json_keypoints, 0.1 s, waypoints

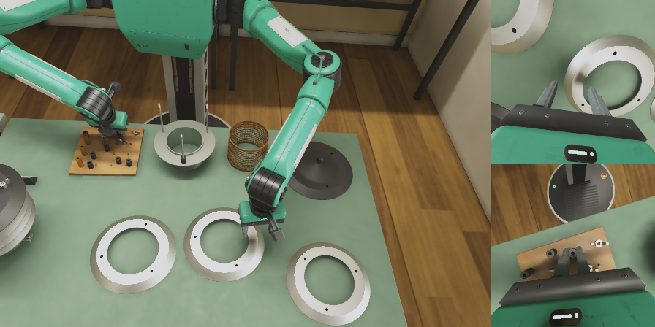R 433 -100 32, -38 1 -92, 0 100 1, 14. L 734 386 50, 0 1 -100, 26 -96 -1, 62. Camera 1215 336 945, -62 -1 -79, -11 99 8
{"right": {"points": [478.4, -101.0, 143.2, 432.5, -116.8, 32.1, 432.5, -82.8, 32.5]}, "left": {"points": [734.3, 384.8, 169.7, 745.0, 346.1, 49.4, 723.6, 424.9, 49.9]}}

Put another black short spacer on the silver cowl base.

{"right": {"points": [479.0, -86.7, 205.3, 433.2, -96.2, 94.3, 433.2, -76.2, 94.4]}, "left": {"points": [734.7, 385.6, 169.6, 744.5, 346.1, 49.5, 724.2, 425.2, 49.6]}}
